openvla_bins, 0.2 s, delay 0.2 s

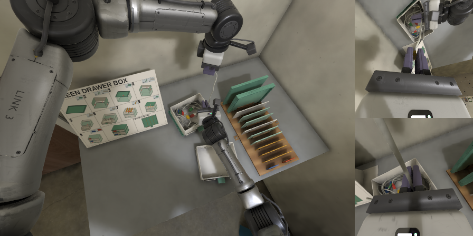R 128 -62 765, -11 -73 67, 99 -10 5, 3. L 109 -165 544, 1 40 92, -28 88 -38, 10. Base. Head 17 66. Camera 803, 0 -41 -91

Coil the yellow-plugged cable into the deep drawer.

131 129 133 128 128 128 68 130 129 132 128 126 124 0 128 128 128 128 128
